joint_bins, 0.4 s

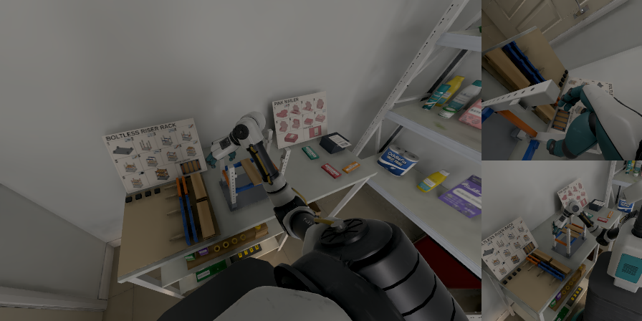R joints 25 22 116 56 -104 -59, 491 -227 237, 35 -8 -93, 17 98 -1, 60, tips 15 9 124, 24 84 125, 7 84 125, -10 41 65, -21 39 60. Torso joints 457. Base. Camera 60 -47 712, 59 -37 -71, -53 -85 0

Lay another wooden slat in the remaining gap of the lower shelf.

145 64 90 59 126 100 159 128 128 128 128 128 128 128 128 128 128 128 128 128 128 128 128 128 128 128
